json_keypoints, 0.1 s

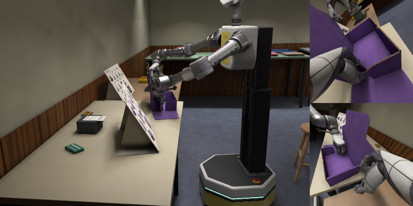R 582 -208 928, -26 32 -91, 76 65 2, 61, tips 12 12 134, 25 89 135, 7 90 136, -11 90 131. L 582 96 798, 1 0 -100, -24 97 -1, 0, tips 17 -40 134, 24 -53 135, 6 -53 133, -11 -52 131. Base. Camera 695 1998 1385, -4 -96 -28, -100 5 -3
{"right": {"points": [612.8, -246.8, 1037.8, 551.4, -234.7, 927.6, 612.9, -181.4, 929.3], "thumb": [12.3, 12.1, 134.0], "index": [25.0, 89.5, 135.2], "middle": [6.5, 90.0, 135.6], "ring": [-11.1, 89.9, 131.3]}, "left": {"points": [580.7, 96.3, 918.1, 579.5, 105.7, 798.0, 584.4, 86.3, 798.1], "thumb": [16.8, -39.8, 133.5], "index": [24.2, -52.8, 135.3], "middle": [6.4, -53.0, 133.2], "ring": [-11.1, -52.2, 131.1]}, "base": [0.0, 0.0, 0.000]}

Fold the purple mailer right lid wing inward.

{"right": {"points": [631.2, -262.2, 1028.2, 566.4, -230.7, 923.9, 634.5, -186.1, 927.0], "thumb": [12.7, 12.0, 134.0], "index": [25.2, 88.8, 135.5], "middle": [6.4, 90.0, 135.6], "ring": [-11.1, 90.7, 131.3]}, "left": {"points": [580.7, 98.4, 903.3, 578.5, 108.0, 783.3, 583.4, 88.6, 783.4], "thumb": [20.6, -71.8, 119.3], "index": [19.9, -35.4, 126.8], "middle": [5.5, -47.4, 130.7], "ring": [-11.0, -48.1, 129.3]}, "base": [-0.1, 0.0, 0.000]}
